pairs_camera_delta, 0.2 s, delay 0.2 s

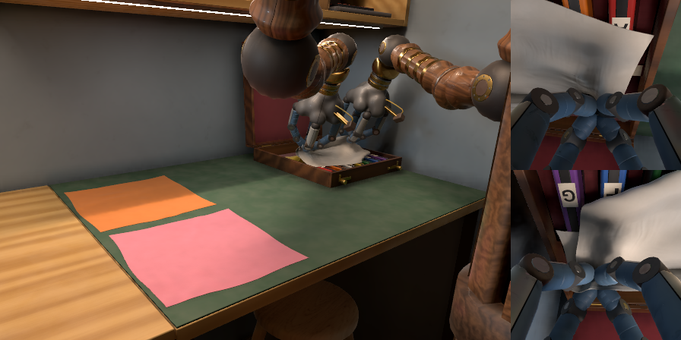R 288 -102 1243, -28 75 60, -94 -33 -3, 9, tips 0 -16 176, 12 -1 175, -1 13 175, -11 1 174. L 145 -72 1133, -17 71 68, -21 65 -73, 5, tips 0 15 176, 12 0 175, 1 -10 174, -13 -1 175. Base. Camera 324, 3 -96 -28

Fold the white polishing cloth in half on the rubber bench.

R: position x=-20 y=+3 z=+28 rotation rx=-0.3 ry=+0.2 rz=-0.6 grip=-9 thumb thumb_x=+0 thumb_y=+4 thumb_z=-2 index index_x=-5 index_y=+1 index_z=-3 middle middle_x=+1 middle_y=-7 middle_z=-4 ring ring_x=+2 ring_y=+0 ring_z=-2 | L: position x=-21 y=+3 z=+28 rotation rx=-0.5 ry=+0.1 rz=-0.5 grip=-5 thumb thumb_x=+0 thumb_y=-3 thumb_z=-1 index index_x=-5 index_y=+0 index_z=-3 middle middle_x=-1 middle_y=+4 middle_z=-2 ring ring_x=+6 ring_y=+1 ring_z=-3 | base forward=+0 left=+0 turn_left=+0.0
